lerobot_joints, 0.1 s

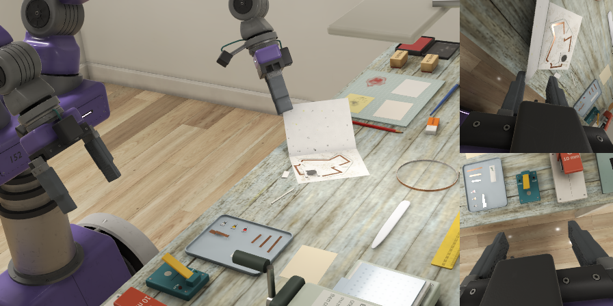R joints 5 21 -6 106 -27 19 6, 550 -290 152, 53 0 -85, 0 -100 0, 94. L joints 8 41 0 87 3 25 25, 622 206 89, 46 -26 -85, 52 -70 49, 34. Torso joints 111. Camera 1311 -965 731, -51 71 -48, 84 54 -9
{"right_j1.pos": 5.2, "right_j2.pos": 21.4, "right_j3.pos": -6.4, "right_j4.pos": 105.8, "right_j5.pos": -27.1, "right_j6.pos": 19.3, "right_j7.pos": 6.5, "right_grip.pos": 100, "left_j1.pos": 8.0, "left_j2.pos": 40.8, "left_j3.pos": -0.3, "left_j4.pos": 86.8, "left_j5.pos": 2.7, "left_j6.pos": 25.0, "left_j7.pos": 24.5, "left_grip.pos": 37, "t1.pos": 110.6}

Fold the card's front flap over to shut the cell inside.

{"right_j1.pos": 5.3, "right_j2.pos": 21.4, "right_j3.pos": -6.3, "right_j4.pos": 105.8, "right_j5.pos": -27.0, "right_j6.pos": 19.4, "right_j7.pos": 6.4, "right_grip.pos": 100, "left_j1.pos": -6.1, "left_j2.pos": 42.5, "left_j3.pos": -13.8, "left_j4.pos": 86.0, "left_j5.pos": -3.3, "left_j6.pos": 23.5, "left_j7.pos": 36.0, "left_grip.pos": 37, "t1.pos": 110.6}
